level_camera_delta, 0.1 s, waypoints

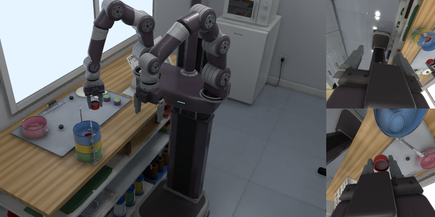R -299 951 1413, 0 100 1, -93 0 -37, 45. L -25 787 1114, 0 100 0, -86 0 51, 94. Base. Camera 1174, 2 56 83, 100 -4 0

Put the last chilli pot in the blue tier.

R483512407498501500492 L499500499500500500500 B500500500
